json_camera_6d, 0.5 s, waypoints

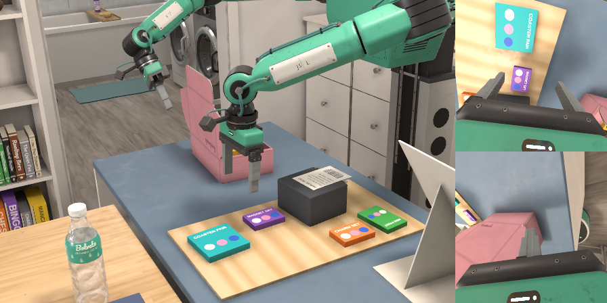R -175 -136 1715, 44 90 -4, -18 13 98, 0. L 27 57 1275, -1 93 37, -49 -33 81, 100. Base. Camera 676, -5 -92 -39
{"right": {"position": [-0.175, -0.136, 1.715], "rotation": [-0.879, 0.425, -0.217, -0.179, 0.127, 0.976], "gripper": 0.000}, "left": {"position": [0.027, 0.057, 1.275], "rotation": [-0.873, 0.170, -0.456, -0.487, -0.326, 0.810], "gripper": 0.100}, "base": [0.000, 0.000, 0.000]}

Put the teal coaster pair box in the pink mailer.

{"right": {"position": [-0.175, -0.136, 1.715], "rotation": [-0.879, 0.425, -0.217, -0.179, 0.127, 0.976], "gripper": 0.000}, "left": {"position": [-0.026, 0.099, 1.190], "rotation": [-0.857, 0.148, -0.493, -0.513, -0.320, 0.796], "gripper": 0.110}, "base": [0.000, 0.000, 0.000]}
